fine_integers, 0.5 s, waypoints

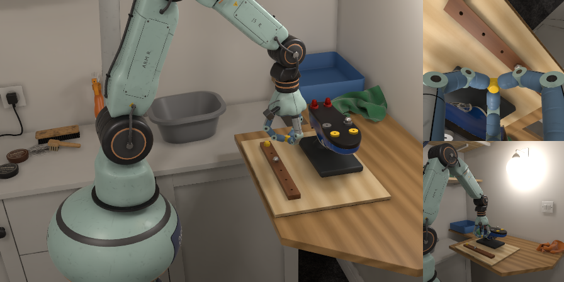R 383 117 1016, 1 0 -100, -35 94 0, 13, tips 0 -14 132, 13 7 131, -12 7 132. Base. Camera 184 -1139 1690, 0 89 -46, 100 -4 -7
38316,11729,101558,-5544,30841,-3,1268,0,-1402,13169,1283,723,13149,-1241,703,13150,0,0,0

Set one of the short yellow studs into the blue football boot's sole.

47655,10316,107834,-13455,28369,-84,0,0,-1181,13062,893,529,12941,-802,530,12978,5,0,0
